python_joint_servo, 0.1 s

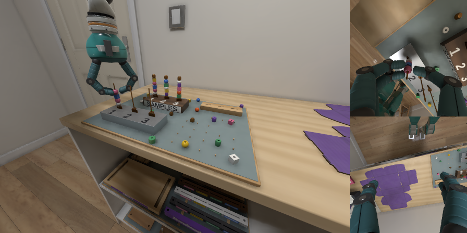R joints 134 73 -66 108 128 -110 -16, 371 -172 387, 0 0 -100, 0 100 0, 126, tips 0 -75 146, 12 74 147, -12 74 147. L joints 68 105 -57 126 -83 76 14, 359 383 81, -5 2 -100, 89 -45 -5, 13, tips 0 17 129, 12 -14 131, -12 -14 131. Torso joints 429. Base. Head 34 29. Camera 178 51 190, 73 49 -48, 56 -83 0
right.servo_j([2.343, 1.272, -1.159, 1.877, 2.228, -1.918, -0.281])
right.gripper.move(0.126)
right.move_thumb(0.000, -0.075, 0.146)
right.move_index(0.012, 0.074, 0.147)
right.move_middle(-0.012, 0.074, 0.147)
left.servo_j([1.186, 1.826, -1.000, 2.194, -1.453, 1.318, 0.246])
left.gripper.move(0.013)
left.move_thumb(0.000, 0.017, 0.129)
left.move_index(0.012, -0.014, 0.131)
left.move_middle(-0.012, -0.014, 0.131)
torso.move(0.429)
base.move(0.000, 0.000, 0.000)
head.move(0.593, 0.504)

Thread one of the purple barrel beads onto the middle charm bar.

left.gripper.move(0.014)
left.move_thumb(0.000, 0.016, 0.129)
left.move_index(0.012, -0.015, 0.131)
left.move_middle(-0.012, -0.016, 0.131)
